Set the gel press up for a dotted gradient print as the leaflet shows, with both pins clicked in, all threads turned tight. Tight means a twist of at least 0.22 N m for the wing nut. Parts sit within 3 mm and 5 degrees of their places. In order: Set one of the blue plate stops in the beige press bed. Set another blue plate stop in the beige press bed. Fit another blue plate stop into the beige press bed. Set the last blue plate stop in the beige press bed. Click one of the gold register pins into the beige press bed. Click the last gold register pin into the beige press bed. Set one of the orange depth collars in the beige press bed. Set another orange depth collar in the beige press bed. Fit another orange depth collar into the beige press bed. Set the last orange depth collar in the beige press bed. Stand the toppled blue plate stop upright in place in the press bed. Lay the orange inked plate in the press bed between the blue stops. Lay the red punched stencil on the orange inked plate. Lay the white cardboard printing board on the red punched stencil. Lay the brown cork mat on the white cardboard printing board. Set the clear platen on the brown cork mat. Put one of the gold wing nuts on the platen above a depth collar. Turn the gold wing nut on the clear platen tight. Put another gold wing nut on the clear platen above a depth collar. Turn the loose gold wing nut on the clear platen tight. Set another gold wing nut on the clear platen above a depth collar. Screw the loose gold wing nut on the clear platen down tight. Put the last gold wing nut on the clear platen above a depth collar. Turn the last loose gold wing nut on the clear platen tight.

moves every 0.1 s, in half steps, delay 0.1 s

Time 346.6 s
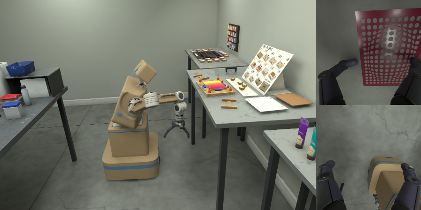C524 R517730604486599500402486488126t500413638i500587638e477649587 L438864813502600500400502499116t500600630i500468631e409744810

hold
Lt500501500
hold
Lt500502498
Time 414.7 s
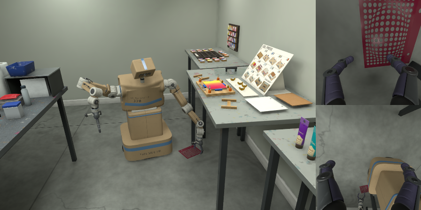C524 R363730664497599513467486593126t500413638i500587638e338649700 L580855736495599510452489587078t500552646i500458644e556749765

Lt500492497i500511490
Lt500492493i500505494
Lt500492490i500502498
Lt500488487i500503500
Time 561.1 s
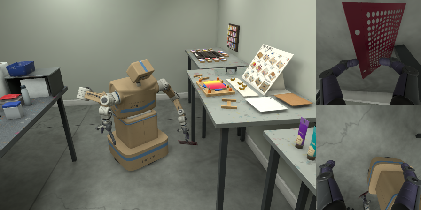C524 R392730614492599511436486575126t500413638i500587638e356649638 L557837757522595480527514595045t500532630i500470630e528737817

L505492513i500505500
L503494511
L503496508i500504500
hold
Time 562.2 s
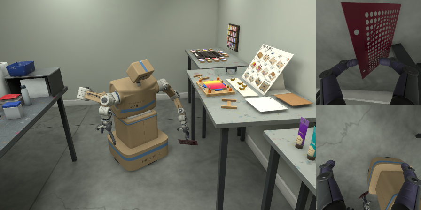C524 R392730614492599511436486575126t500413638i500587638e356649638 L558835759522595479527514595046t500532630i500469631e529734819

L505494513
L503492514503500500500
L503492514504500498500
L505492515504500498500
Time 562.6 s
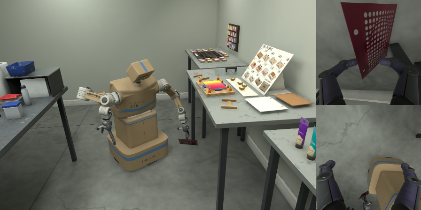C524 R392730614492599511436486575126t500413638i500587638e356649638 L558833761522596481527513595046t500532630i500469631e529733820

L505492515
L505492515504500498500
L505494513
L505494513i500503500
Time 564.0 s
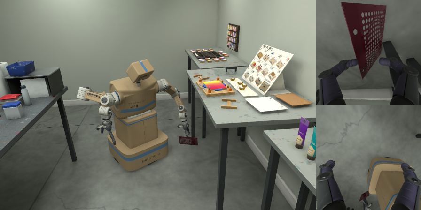C524 R392730614492599511436486575126t500413638i500587638e356649638 L560830766523596484527509596046t500532630i500469630e531729823

L503498511504500498500
L503498511504500498500
L502496513504500498500
L503496514
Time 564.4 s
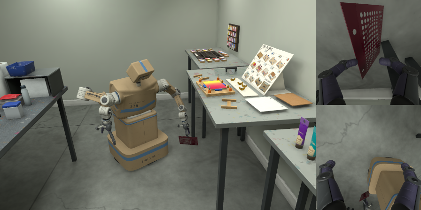C524 R392730614492599511436486575126t500413638i500587638e356649638 L560829767523596486528508596047t500532630i500469630e531728823

L503496514504500498500
L505498513506500500500i500503501
L505498513506500500500
L503496514504500498500
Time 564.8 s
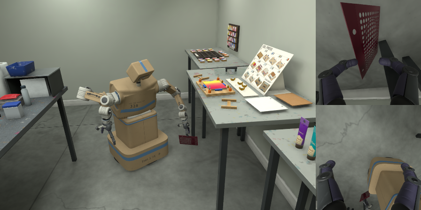C524 R392730614492599511436486575126t500413638i500587638e356649638 L561828769523596488528505596046t500532630i500469630e532727824

L503496514504498498500
L503498511504498498500
L503500508504500498500
L502500507
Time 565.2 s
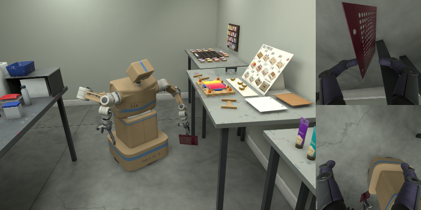C524 R392730614492599511436486575126t500413638i500587638e356649638 L561827771524596490527503596046t500532630i500469630e533725825

Li500502502
hold
Li500501502
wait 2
L502500504503500500500i500500502
L502500507504500498500
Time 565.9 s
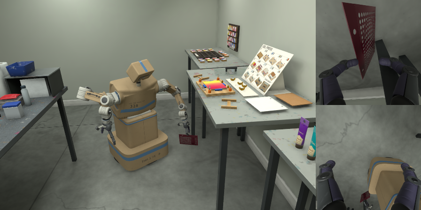C524 R392730614492599511436486575126t500413638i500587638e356649638 L561827772524596490527503596045t500532630i500470630e533725825

L503500508504500498500
L502498510504500498500
L503498511507500498500i500500502
L503498511507500498500
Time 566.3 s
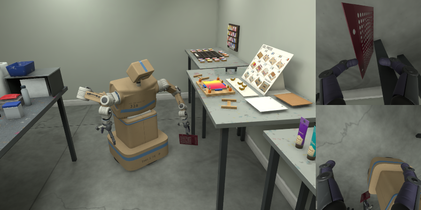C524 R392730614492599511436486575126t500413638i500587638e356649638 L561826773525597492527501596046t500532630i500469631e533724825

L503500514507500498500
L503498514
L503498514507500498500
L505498510i500499500
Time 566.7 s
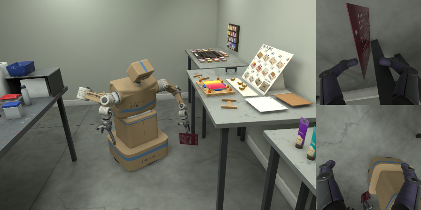C524 R392730614492599511436486575126t500413638i500587638e356649638 L562826776526597496527497596046t500532630i500469632e534724825

L503496508506500497500i500500499
L502496510i500500498
L502498510504500498500
L502500510
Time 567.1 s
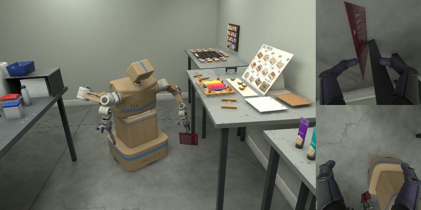C524 R392730614492599511436486575126t500413638i500587638e356649638 L563826778527596499527493596046t500532630i500469631e534724825

L502500507503500500500
L502500504
L501500501
hold
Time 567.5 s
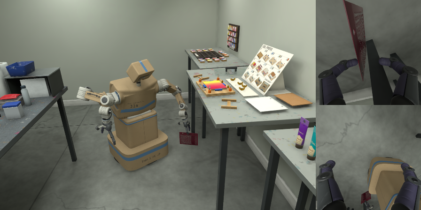C524 R392730614492599511436486575126t500413638i500587638e356649638 L563826779527596501527492596046t500532630i500469630e534724825

hold
hold
L499504501
L497510503
L497512503
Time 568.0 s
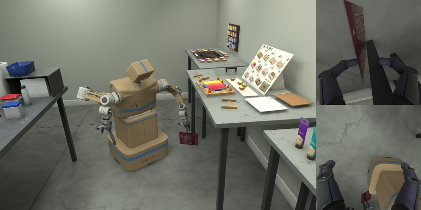C524 R392730614492599511436486575126t500413638i500587638e356649638 L563827779527596501527492596046t500532630i500469630e534724825

L500512503
L500510503
L497510503
L494512503
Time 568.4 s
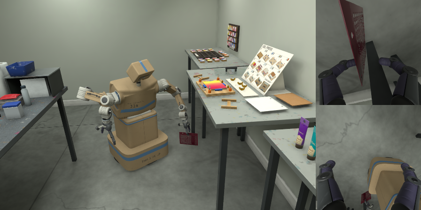C524 R392730614492599511436486575126t500413638i500587638e356649638 L563830779527596501527492596046t500532630i500469630e533726824

L494512503
L497510503
L497510503
hold
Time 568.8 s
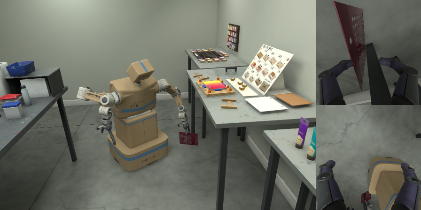C524 R392730614492599511436486575126t500413638i500587638e356649638 L562833780527596501527492596046t500532630i500469630e532727824

hold
hold
Lt500502502i500498502
Lt500510510i500489510
Lt500524516i500473516
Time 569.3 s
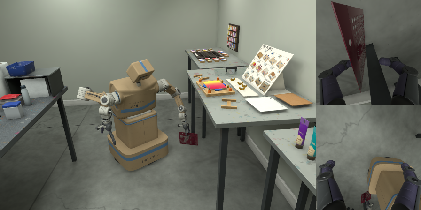C524 R392730614492599511436486575126t500413638i500587638e356649638 L562833780527596501527492596048t500533631i500468631e532728823

Lt500533514i500468514
Lt500529507i500472508
Lt500520500i500481501
Lt500510499
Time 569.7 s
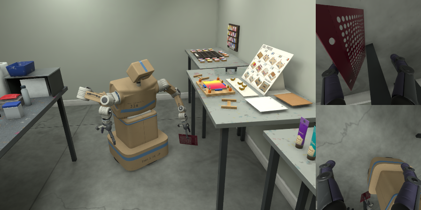C524 R392730614492599511436486575126t500413638i500587638e356649638 L562833780527596501527492596118t500567647i500433647e532728823

Lt500505499
hold
Li500499500
Lt500494500i500505500
L499496501
hold
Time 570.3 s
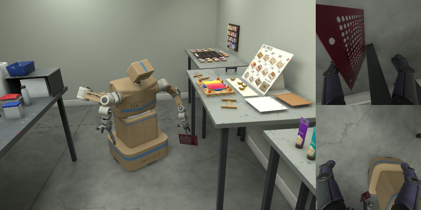C524 R392730614492599511436486575126t500413638i500587638e356649638 L562833780527596501527492596126t500573646i500427647e532728823

L500494500t500496500i500504500
Li500505500
L499494499t500497500
Lt500497500i500504500
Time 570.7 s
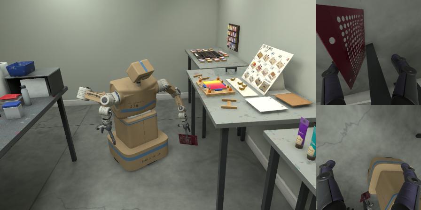C524 R392730614492599511436486575126t500413638i500587638e356649638 L562833780527596501527492596116t500566646i500434647e532727824

L499494501i500504500
L499494501501502499500t500497500i500504500
Lt500497500i500504500
L500496500t500497500i500504500
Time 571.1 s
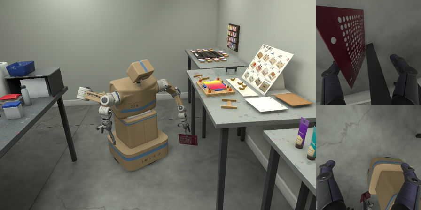C524 R392730614492599511436486575126t500413638i500587638e356649638 L562832780527596501528491596107t500563646i500439647e532727824

L500494500t500497500i500504500
Lt500497500i500504500
L499496501t500497500i500504500
L499496501t500497500i500505500
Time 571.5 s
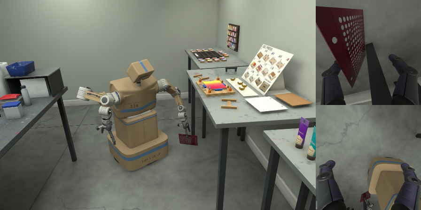C524 R392730614492599511436486575126t500413638i500587638e356649638 L562832780528596501528491596099t500559646i500443647e532727824

L497494500t500503500i500505500
Li500505500
L500494500500502500500i500505500
L500494500i500505500
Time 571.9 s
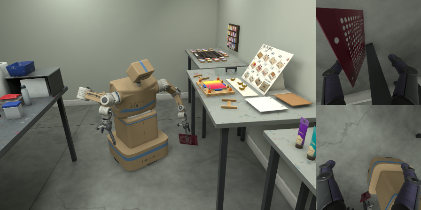C524 R392730614492599511436486575126t500413638i500587638e356649638 L561831780528596501528491595094t500560646i500449647e532726824

Li500505500
L499496499i500505500
L499494499i500505500
L497494497i500505500
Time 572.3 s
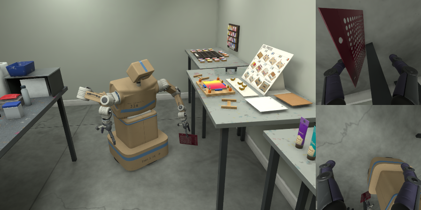C524 R392730614492599511436486575126t500413638i500587638e356649638 L561830780527596501529491595090t500561646i500454647e532726825

L497496497i500505500
L498496496i500505500
L497496494i500505500
L498494493i500505500
